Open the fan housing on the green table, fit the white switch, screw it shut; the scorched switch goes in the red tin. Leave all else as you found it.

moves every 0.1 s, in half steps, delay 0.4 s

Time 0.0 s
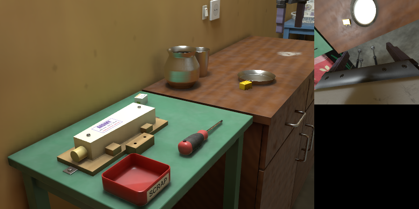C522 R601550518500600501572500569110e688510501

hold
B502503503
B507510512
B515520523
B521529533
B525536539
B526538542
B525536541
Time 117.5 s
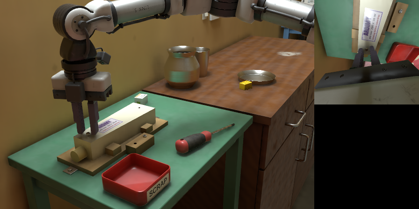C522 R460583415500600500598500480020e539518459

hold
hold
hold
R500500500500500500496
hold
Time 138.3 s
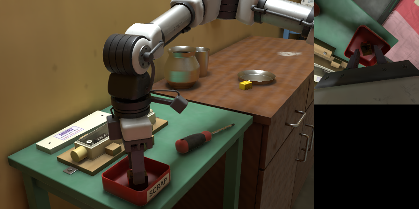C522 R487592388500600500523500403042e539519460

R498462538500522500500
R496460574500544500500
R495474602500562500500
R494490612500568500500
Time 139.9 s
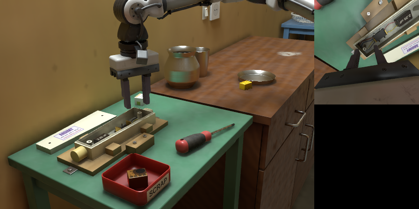C522 R484581455500600499407500462042e569513485

R494512606500566500500
R495524590502556500500
R497534556502534500500
R499534526
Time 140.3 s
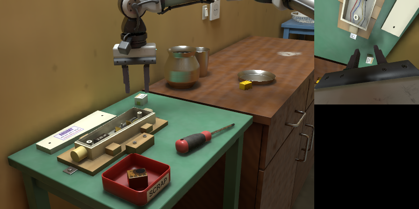C522 R483581476500600500400500506042e572513487

R500522506500502500500
hold
hold
hold
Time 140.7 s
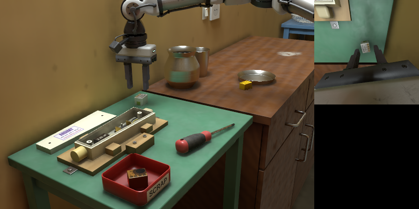C522 R483587492500600500408500538042e572517488

R502502500
R504506500500502500500
R508508500500504500500
R510508501500506500500
R508510500
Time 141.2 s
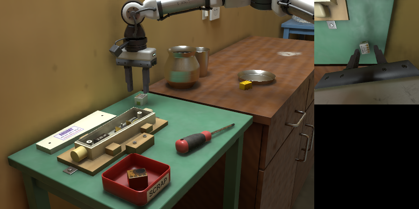C522 R483588492500600500408500538042e572518488

R504512502
R500512500
R500512500
R500512500
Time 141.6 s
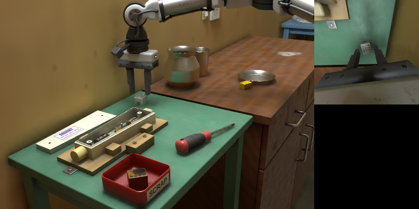C522 R484590492500600500409500541042e573518489

R500512500
R500512500
R500512500
hold
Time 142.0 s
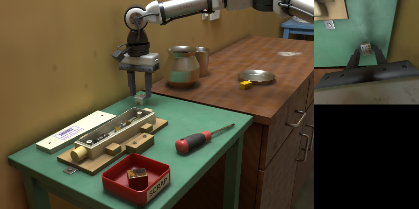C522 R484592492500600500409500541042e573519489

hold
hold
R500500500500500500460
R500500500500500500460
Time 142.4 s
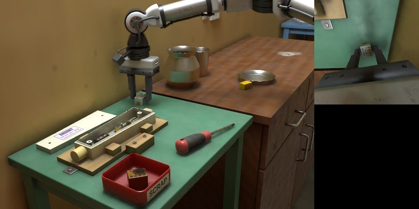C522 R484595492500600500409500541042e573520489

R500500500500500500460
hold
hold
R500500500500500500472
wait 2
R498470498
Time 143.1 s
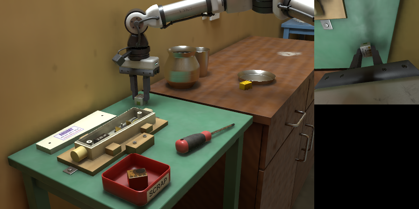C522 R484595492500600500409500541027e573520489

R498442492500496500500
R497428478500474500500
R494440462500444500500
R491462447500416500500
R491480441500398500500
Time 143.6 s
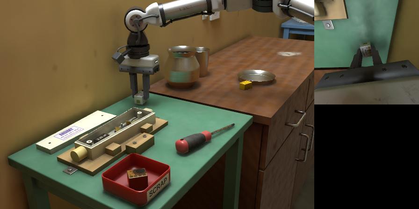C522 R484589492500600500409500540027e573518489

R492494433500390500500
R490498431500388500500
R488500429498388500500
R488500429498386500500
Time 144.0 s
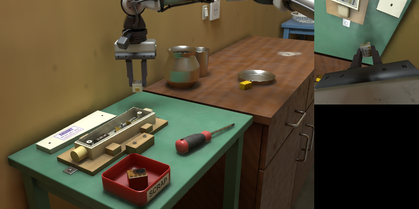C522 R483581484500600500400500499027e573514487

R490502429498386500500
R490500427500388500500
R490500429500388500500
R490500429498388500500
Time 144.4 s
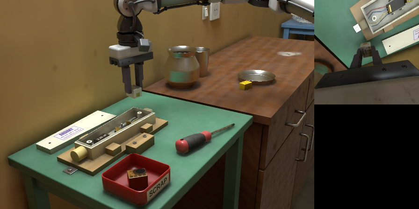C522 R481580468500600500438500422027e569517486

R490502431498388500500
R490502433498388502500
R491504441500394502500
R495508452500406500500
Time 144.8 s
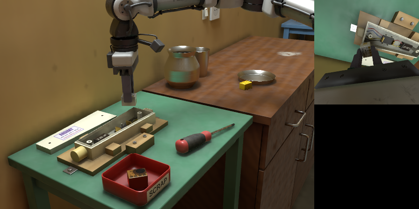C522 R478580453500600500512500401027e563520483

R496514464500440500500
R495520476
hold
R498506496
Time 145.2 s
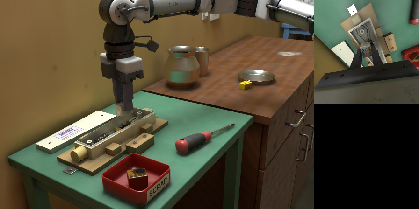C522 R477581443500600500570500429027e559522481

hold
hold
R502506502
R504510504
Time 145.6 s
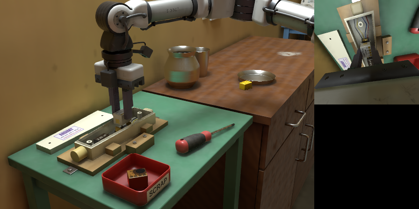C522 R476584438500600500582500443027e556524480

R504510504
R500508502
R500510500
R500512498
hold
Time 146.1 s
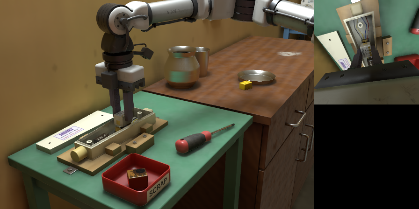C522 R476585439500600500582500443027e556525480

hold
hold
R500510500
R500518502
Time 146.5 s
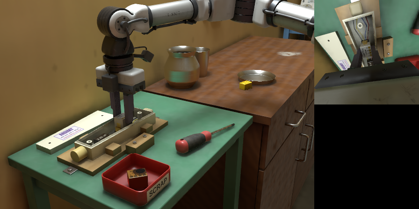C522 R476587439500600500582500443027e557525480

R500524502
R500526500
R502534500
R502538500
R502540500
hold
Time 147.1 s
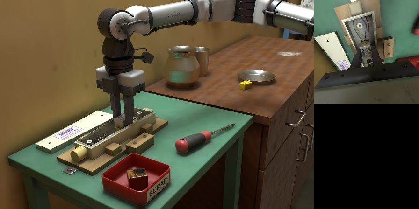C522 R476588439499600500582501443027e556526480

hold
hold
R502520500
R502508500
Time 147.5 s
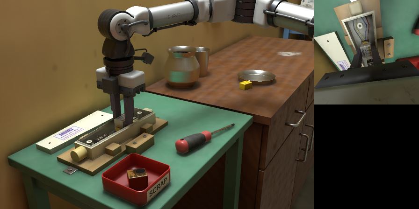C522 R476589439499600501582501443027e556527480

R502502500
R502496500
hold
hold
hold
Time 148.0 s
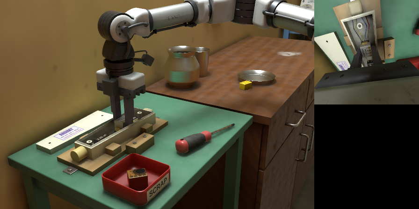C522 R476589439499600501582501443027e556526480

R500498500500500500500
hold
hold
hold
R500500500
hold
hold
hold
R500500500500500500510
R500500500500500500504
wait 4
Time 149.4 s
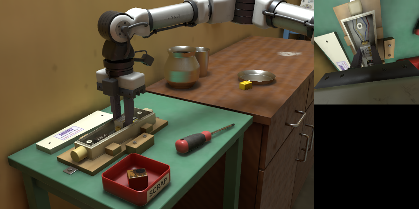C522 R476589439499600500582501443027e556526480

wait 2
R500486500
R502474500500500498500
R502466500
R492468502500500500540
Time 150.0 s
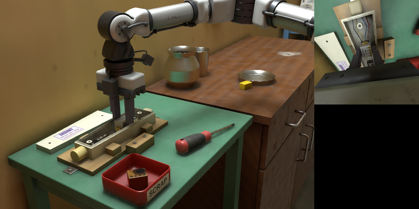C522 R476589439499600500582501443031e556526480

R452474503500500500540
R406482503500500500540
R378492502500498500540
R376502503500500500527
